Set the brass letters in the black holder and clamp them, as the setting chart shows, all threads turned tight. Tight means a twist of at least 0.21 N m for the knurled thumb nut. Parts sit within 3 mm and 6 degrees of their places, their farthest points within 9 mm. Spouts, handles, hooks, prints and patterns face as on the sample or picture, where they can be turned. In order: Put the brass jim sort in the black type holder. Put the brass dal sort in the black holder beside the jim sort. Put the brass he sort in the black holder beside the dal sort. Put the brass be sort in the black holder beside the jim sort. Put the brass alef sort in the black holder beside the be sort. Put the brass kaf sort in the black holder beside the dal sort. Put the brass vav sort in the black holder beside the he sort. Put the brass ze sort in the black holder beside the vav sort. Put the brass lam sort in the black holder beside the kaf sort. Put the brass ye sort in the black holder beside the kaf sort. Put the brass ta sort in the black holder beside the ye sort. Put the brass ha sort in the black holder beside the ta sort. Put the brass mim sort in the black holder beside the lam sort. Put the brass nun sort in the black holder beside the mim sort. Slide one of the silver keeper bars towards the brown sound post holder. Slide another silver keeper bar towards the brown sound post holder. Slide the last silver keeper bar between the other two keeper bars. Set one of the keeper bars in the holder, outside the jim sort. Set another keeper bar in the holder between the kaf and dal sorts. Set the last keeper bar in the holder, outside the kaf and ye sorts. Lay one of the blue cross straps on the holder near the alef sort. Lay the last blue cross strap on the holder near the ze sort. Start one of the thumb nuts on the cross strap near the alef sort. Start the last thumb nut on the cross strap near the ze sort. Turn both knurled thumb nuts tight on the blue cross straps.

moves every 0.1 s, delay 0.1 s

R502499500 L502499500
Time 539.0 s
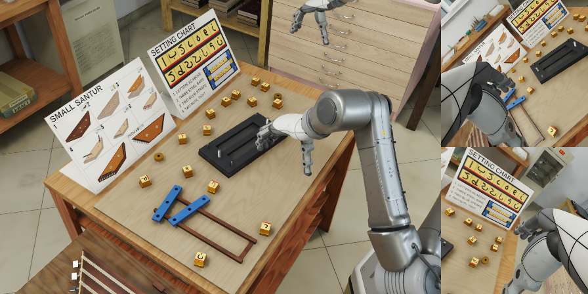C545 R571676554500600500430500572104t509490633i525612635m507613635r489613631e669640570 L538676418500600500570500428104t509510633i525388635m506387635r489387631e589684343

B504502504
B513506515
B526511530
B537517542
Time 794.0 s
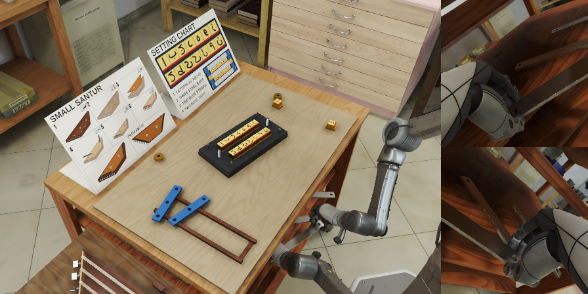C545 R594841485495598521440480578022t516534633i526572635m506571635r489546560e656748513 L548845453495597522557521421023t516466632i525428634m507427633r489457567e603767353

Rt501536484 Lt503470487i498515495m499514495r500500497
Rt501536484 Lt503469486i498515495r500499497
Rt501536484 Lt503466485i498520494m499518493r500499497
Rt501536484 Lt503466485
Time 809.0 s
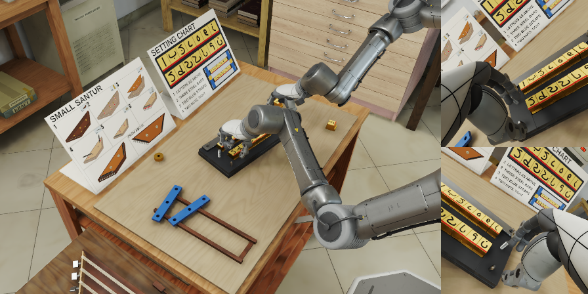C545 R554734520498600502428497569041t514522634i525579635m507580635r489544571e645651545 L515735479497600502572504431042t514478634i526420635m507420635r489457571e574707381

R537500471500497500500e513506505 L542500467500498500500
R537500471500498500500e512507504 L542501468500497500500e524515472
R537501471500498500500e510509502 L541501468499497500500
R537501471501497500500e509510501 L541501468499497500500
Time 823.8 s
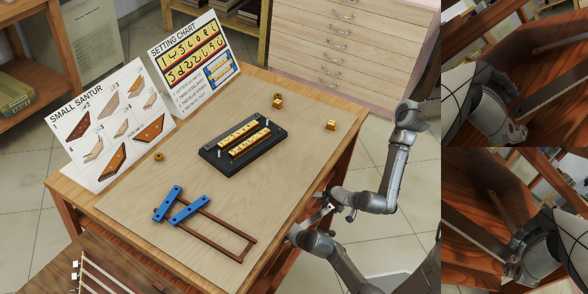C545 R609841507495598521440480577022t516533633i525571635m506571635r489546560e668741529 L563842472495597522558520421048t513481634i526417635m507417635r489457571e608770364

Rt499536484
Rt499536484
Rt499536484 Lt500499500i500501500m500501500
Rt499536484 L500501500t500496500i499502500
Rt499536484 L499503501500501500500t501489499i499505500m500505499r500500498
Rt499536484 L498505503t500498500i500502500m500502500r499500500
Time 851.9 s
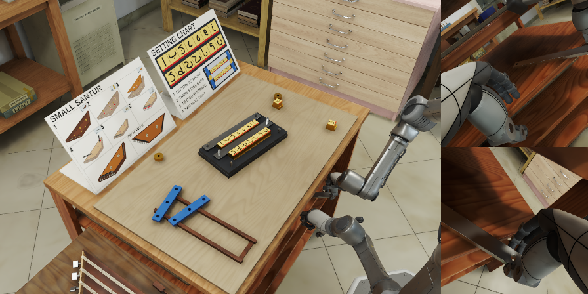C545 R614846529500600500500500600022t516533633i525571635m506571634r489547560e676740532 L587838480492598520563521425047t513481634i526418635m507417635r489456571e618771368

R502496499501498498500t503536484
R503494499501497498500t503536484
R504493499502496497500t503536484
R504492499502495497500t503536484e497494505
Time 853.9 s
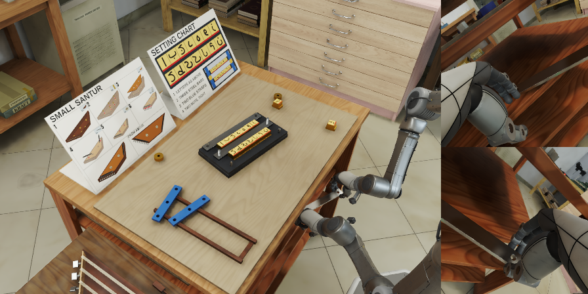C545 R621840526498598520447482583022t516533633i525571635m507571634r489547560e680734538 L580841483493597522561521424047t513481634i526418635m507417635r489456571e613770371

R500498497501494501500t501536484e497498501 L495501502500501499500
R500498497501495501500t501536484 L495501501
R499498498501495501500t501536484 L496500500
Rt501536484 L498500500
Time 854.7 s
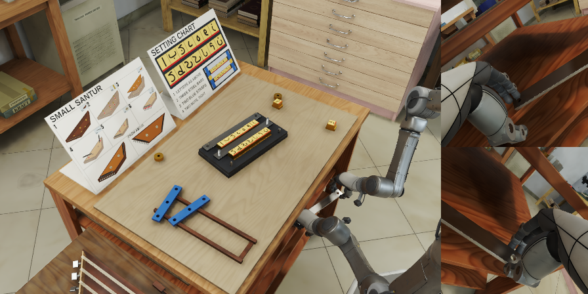C545 R620840525495598521440480577022t516533633i525571635m507571634r489547560e680734539 L578842484494598521561520423047t513481634i526418635m507417635r489456571e611770372

Rt501536484
Rt501536484 L500499500
Rt501536484 L499499502
Rt501536484 L498499504
R501498499t500536484 L496500507500501500500
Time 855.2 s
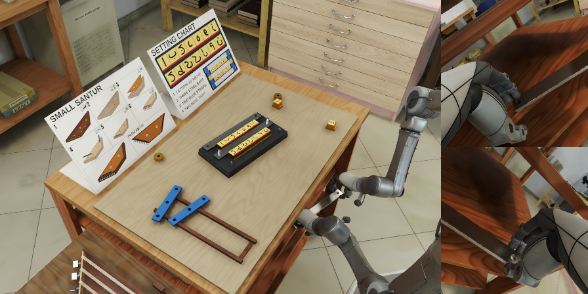C545 R620840525495598521440480577022t516533633i525571635m507571634r489547560e680734539 L577842485494598521561520423047t513481634i526418635m507417635r489456571e611770373

Rt500536484 L496500509500502500500
Rt500536484 L496500509
Rt500536484 L496499507500501500500
Rt500535484 L497499505
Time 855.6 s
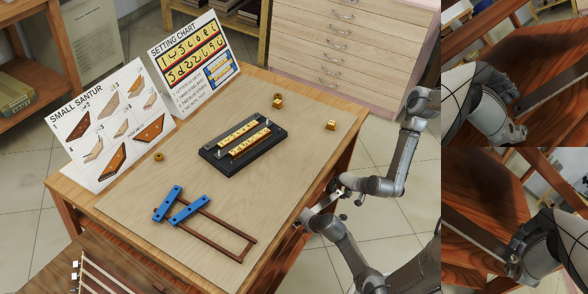C545 R620840525495598521440480577022t516533633i525571635m507571634r489547560e680734539 L576842489495598521559520422047t513481634i526418635m507417635r489456571e608769377

Rt500535484 L498500502
Rt500535484
Rt500535484
Rt500535484
Rt500535484
Rt500535484 L500500500t500499500
Rt500535484 L500502501t500494500i500502500m500502500r500500499
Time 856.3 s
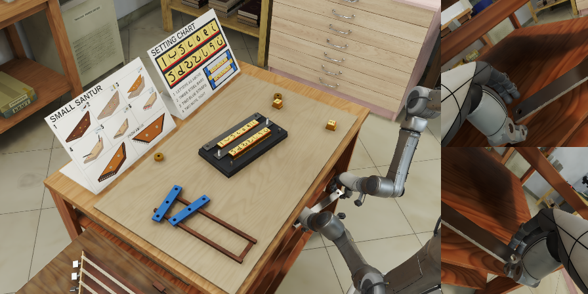C545 R620840525495598521440480577022t516533633i525571635m507571634r489547560e680734539 L575842490495598521559520422047t514480634i526418635m507417635r489456571e608769379

Rt500535484 L499503502t500499500i500501500m500501500r500501500
Rt500535484 L499505503t500498500i500504500m500504500r500500501
Rt500535484 L499505503t500491498i500505499m500505499r500500499
Rt500535484 L499504502500500499500t500500501i500500501m500500501r500499500
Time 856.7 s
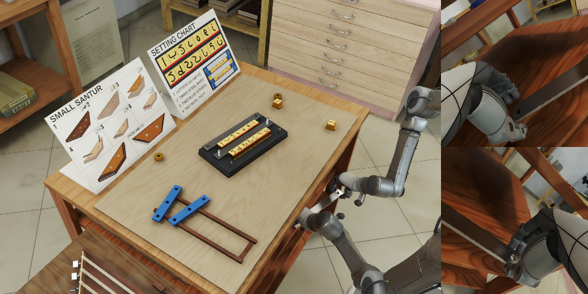C545 R620840525495598521440480577022t516533633i525571635m507571634r489547560e680734539 L575845491495598521559520422041t514478634i526420635m507420635r489457572e609768381

Rt500535484 L499502500t500499501i500502501m500502501
Rt499535484 Lt500495500i500503500m500503500
Rt499535484 L500499499t502477494i499512497m500512496r500500497
Rt499535484 Lt500499500i500503500m500502500r500501500
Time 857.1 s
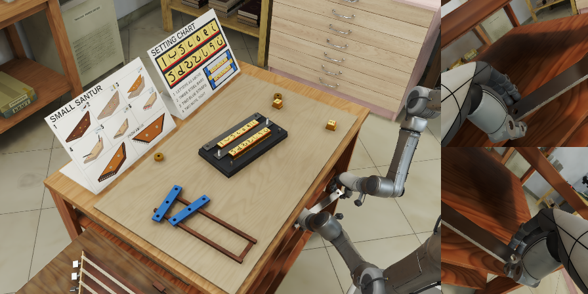C545 R620840525495598521440480577022t516533633i525571635m507571634r489547560e680734539 L574846491496598521559519422026t516468633i525426635m507426634r489456571e609768382

Rt499535484 Lt499502501m500499501
Rt499535484 Lt500496499i500502500m500502500r500500499
Rt499535484 Lt501486496i499507498m500507498r500500497
Rt499535484 Lt500502500i500502500m500501500r500500501
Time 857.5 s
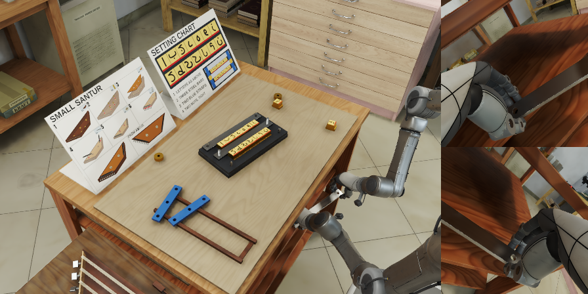C545 R620840525495598521440480577022t516533633i525571635m507571634r489547560e680734539 L574846491496598521559519422024t516468633i525427635m507427635r489457569e609768382

Rt499535484 Lt500496500i500503500m500502500r500500502
Rt499535485i498480493 Lt501480494i499510498m499509497r500499500
Rt499535485 Lt504464485i498517494m499516493r500500497
Rt499535484 Lt504462482i497519493m499518492r500500497
Rt499535484 Lt504462483i497521493m499519492r500500497
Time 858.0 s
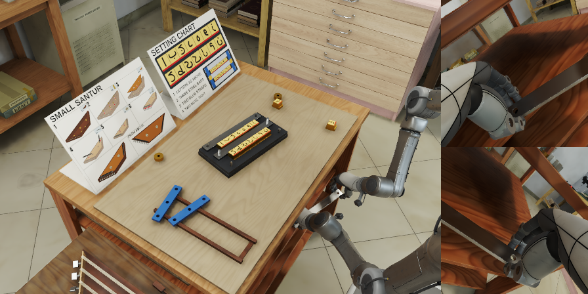C545 R620840525495598521440480577022t516533633i525571635m507571634r489547560e680734539 L574846491496598521559519422022t516466633i525428635m506428634r489456568e609768382

Rt499535485 Lt504463483r500500497
Rt499535485 Lt504463482r500500497
Rt499535485 Lt504462482i498520493r500499497
Rt499535485 Lt504462482r500499497
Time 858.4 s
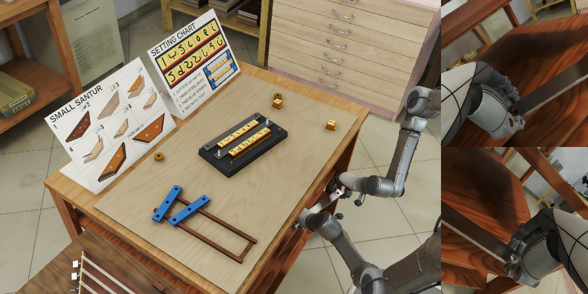C545 R620840525495598521440480577022t516533633i525571635m507571634r489547560e680734539 L574846491496598521559519421021t516466633i525429635m505429634r489456565e609768382

R501498498501500501500t499535485 L500498499t504462482r500499497
R501498498500500501500t498535485 L501496499500500501500t504462482
R502498498499501501500t498535485 L501496499t504462482r500499498
Rt498535485i498480493 L501495499500499501500t504462482
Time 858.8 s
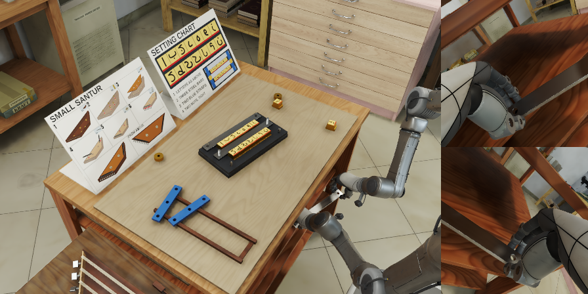C545 R621840524494598521441480578022t516533633i525571635m507571634r489547560e680734539 L574845491495598521558520421022t516467634i525429635m505429634r489455561e609768382

R501498499t498535484 L501496499500499501500t504462482r500498499
Rt498535484 Lt503462482
Rt498535484 Lt503462482
Rt498535484 Lt503462482
Rt498535484 Lt503462482
Rt498535484 Lt503462482
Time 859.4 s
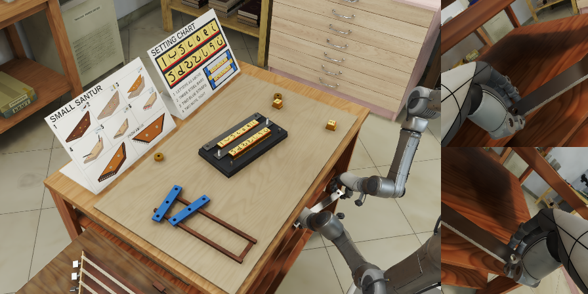C545 R621840524494598521441480578022t516533633i526571635m507571634r489547560e681734539 L575844491494598521559520422022t516467634i525429635m505429634r489453560e609768381

Rt498535484m499482492 Lt503462482
R501499498t498535484 Lt503462482
Rt498535485 Lt503462482
Rt498535485 Lt503462482
Rt498535485 Lt503462482
Rt498535485 Lt503462482
R500498498t498535485 L500498498t502462482
R500498497500499500500t498535485 L501498496t502462482
R501498493500498500500t498535485 L503497491499498500500t502462482e499501492
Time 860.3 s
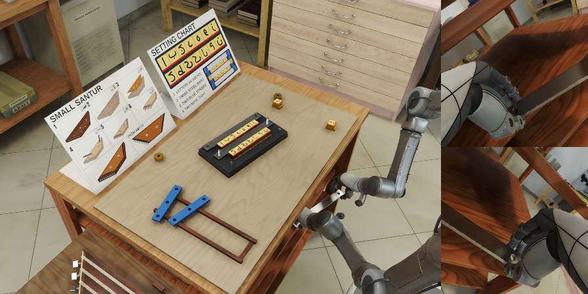C545 R621840524494598520441480578022t516533633i526571635m507571634r489547560e681734539 L575844490494598521559520422022t516467634i525429635m505429634r489453560e609768381

R501497488499497500500t498535485 L504495484499497500500t502462482
R501496483499496500500t498535485 L506494477499496500500t502462482m501518493
R502496480498495501500t498535485e497501499 L507494473498495501500t502462482
R502496478498494501500t498535485e496501499 L508493471498495501500t502462482
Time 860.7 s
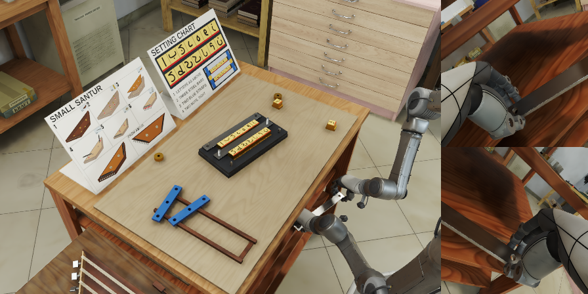C545 R621840519493598519438481576022t516533633i526571635m507571634r489547560e681735538 L576843483493598518562519424022t516466634i525429635m507429635r489453560e612770372

R501496478498494500500t498535485e497502498 L509493470498495500500t502462482
R501496477498494500500t498535485e498503497 L509494469498495500500t502462482
R501497477498494500500t498535485e497503497 L509494470498495501500t502462482
R501495476498494500500t498535485e496502497 L508492469498494500500t502462482
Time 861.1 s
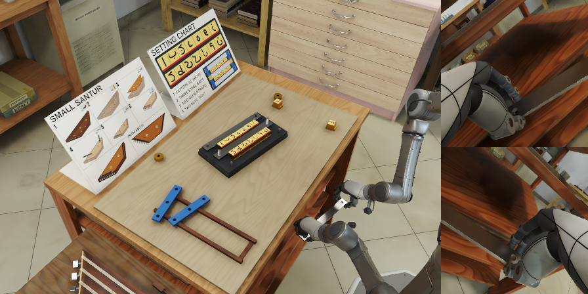C545 R622839508490598515431483571022t516533633i526571635m507571634r489547560e680736537 L580840468490598514568517429022t516466634i525429635m508429635r489453560e617771360

R500491475497494500500t498535485e496501498 L508488468497494500500t502462482
R498484473497494500500t498535485e495498500 L507482466497495500500t502462482m498518492
R496477472498494500500t498535485e492496502 L505475465498495500500t502462482
R494470473498495499500t499535485e490493504 L502468467498495499500t502462482
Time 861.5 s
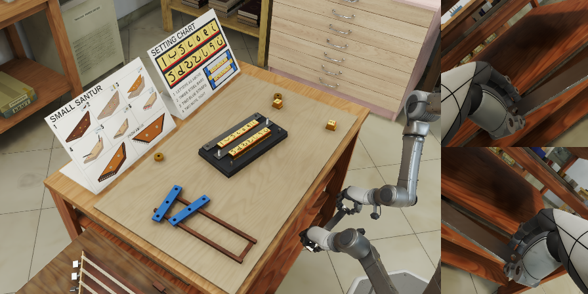C545 R621834498490599511426485566022t516533633i526571635m507571634r489547560e678735537 L583834456490599510573515434022t516466634i525429635m508429635r489453560e623770347

R492465476498495499500t499535485e489491505 L499464471498496499500t502462482
R491463479498496499500t499535485e489489505 L497462475498497499500t502462482
R491462481499497499500t499535485e488489505 L496462478498497499500t502462482
R491462482499497499500t499535485e487490504 L495462480499497499500t502462482
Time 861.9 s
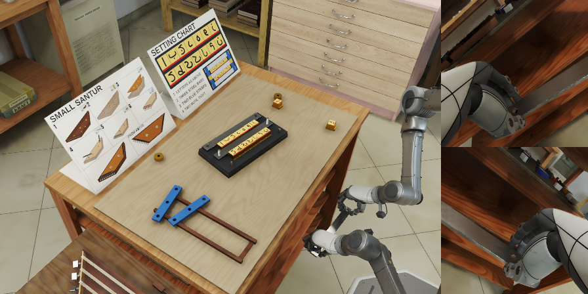C545 R618817487491599507422488562022t516533633i526571635m507571634r489547560e673731539 L582817442491599507578512438022t516466634i525429635m507429635r489453560e624767337

R491462482499497499500t499535485e486491503 L495462480499497499500t502462482
R492462482499497498500t499535485e485491502 L496461480499498498500t502462482
R491462483499497498500t499535485e484490501 L495462481499498498500t502462482
R492465484t499535485e484492500 L495465483499498499500t502462482
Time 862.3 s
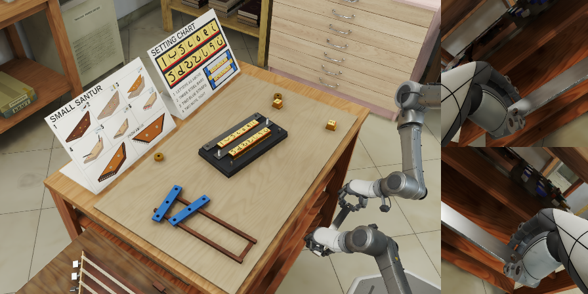C545 R614801480493600505420491559022t516533633i526571635m507571634r489547560e667727540 L580801434493600506580509441022t516466634i525429635m507429635r489453560e622765331

R493470486500498499500t499535485e485494499 L496469485499498499500t502462482
R495477489500498500500t499535485e489495499 L498476488t502462482
R497486493500498500500t499535485 L499485493499499500500t502462482
R498493496500499500500t499535485 L500492497t502462482
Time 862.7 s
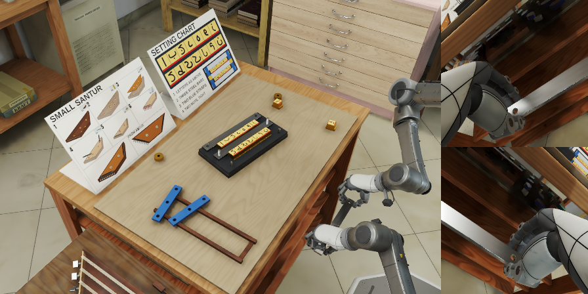C545 R611792475494600505418492557022t516533633i526571635m507571634r489547560e662725540 L578792428494600505582508443022t516466634i525429635m507429635r489453560e621764328

Rt499535485 Lt502462482
R500498499t499535485 Lt502462482
Rt499535485 Lt502462482
Rt499535485 Lt502462482
R501498499t499535485 L500498500t502462482
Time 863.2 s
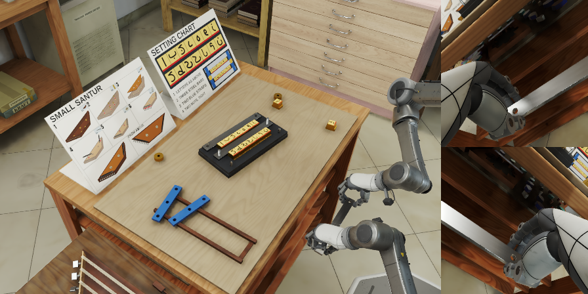C545 R611791475494600505418492557022t516533633i526571635m507571634r489547560e662725540 L578791428494600504582508443022t516466634i525429635m507429635r489453560e621764329

R501494500t499535485e499494501 L500494500t502462482e497496502
R500488500t499535485e499487501 L501488501t502462482e498489502
R500482500t499535485e500481500 L501482500t502462482e499483502
R501478499t499535485e500479501 L501477500t502462482e499480502
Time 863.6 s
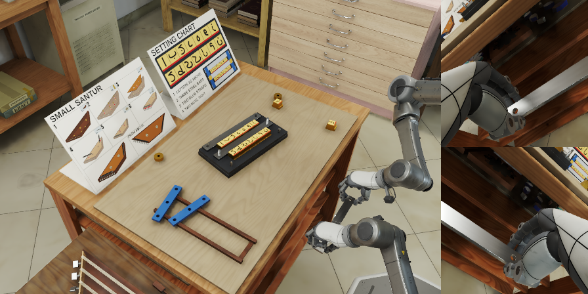C545 R611787475494600505418492557022t516533633i526571635m507571634r489547560e662721540 L578786428494600504582508443022t516466634i525429635m507429635r489453560e621760329

R501473499t499535485e500477501 L500473500t502462482e498480503
R500474499t499535485e500477501 L500474500t502462482e498480503
R500477499t499535485e500478501 L501477500t501462482e499480502
R501479499t499535485e500479500 L501479500t501462482e499480501
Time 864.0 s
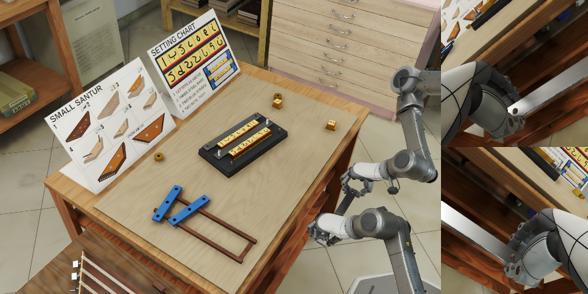C545 R611776475494600505418492557022t516533633i526571635m507571634r489547560e662711540 L578776428494600504582508443022t516466634i525429635m507429635r489453560e620751329

R501478499t499535485e500478501 L501478500t501462482e499480502
R501477499t499535485e499478501 L501477500t501462482e499480502
R501479499t499535485e500479500 L501479500t501462482i498519493e499480501
R501479499t499535485e500479500 L501479500t501462482e499480501
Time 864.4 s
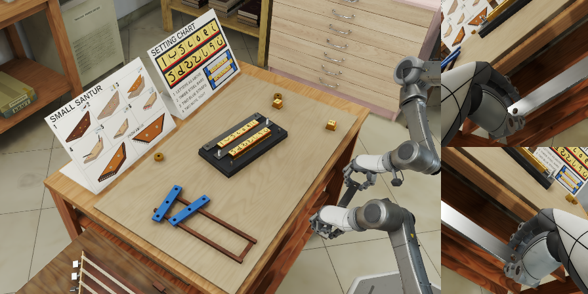C545 R611767475494600505418492557022t516533633i526571635m507571634r489547560e662703540 L578767428494600504582508443022t516466634i525429635m507429635r489453560e620742329

R500478499t499535485e499478501 L501478499t501462482e499480501
R500479499t499535485e499479501 L501479500t501462482e499480501
R501480499t499535485e500479500 L501480500t501462482e499480501
R501478499t499535485e500478501 L501478500t501462482e499480502
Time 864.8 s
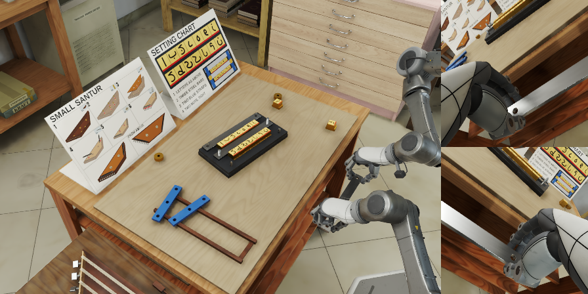C545 R611759475494600505418492557022t516533633i526571635m507571634r489547560e662694540 L578758428494600504582508443022t516466634i526429635m507429635r489453560e620733329

R500478499t499535485e500478501 L501478500t501462482e499480501
R500478499t499535485e500478500 L501478500t501462482e499480501
R501478499t499535485e500479500 L501479500t501462482e499480501
R501478499t499535485e500479500 L501479500t501462482e499480501
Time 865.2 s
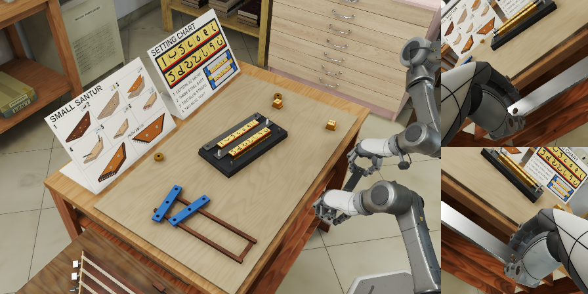C545 R611749475494600505418492557022t516533633i526571635m507571634r489547560e662685540 L578749428494600504582508443022t516466634i526429635m507429635r489453560e620724329

R501481499t499535485e499479500 L501481499t501462482e499480500
R501486499t499535485e499481499 L501485499t501462482e500480499
R500492499t499535485e500489499 L501492500t501462482e500488500
Rt499535485e500496500 Lt501462482
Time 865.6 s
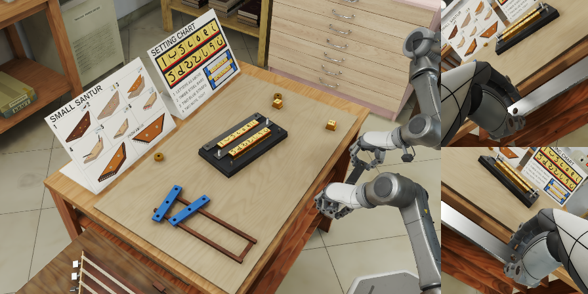C545 R611744475494600505418492557022t516533633i526571635m507571634r489547560e662678540 L578744428494600504582508443022t516466634i526429635m507429635r489453560e621717329

Rt499535485 Lt501462482
Rt499535485 Lt501462482
Rt499535485 Lt501462482
Rt499535485 Lt501462482
R500497500t499535485 L500497501t501462482
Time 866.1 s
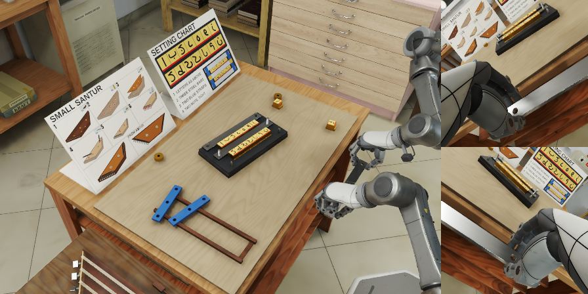C545 R611744475494600505418492557022t516533633i526571635m507571634r489547560e662678540 L578744428494600504582508443022t516467634i526429635m507429635r489453560e621717329

R497495502t499535485 L497495503t501462482
R490492506499501500500t499535485 L489492508500501500500t501462482
R482488512499502499500t499535485e493484507 L479488515499502499500t502462482
R474486517499502499500t499535485e491479509 L471486522499503499500t502462482
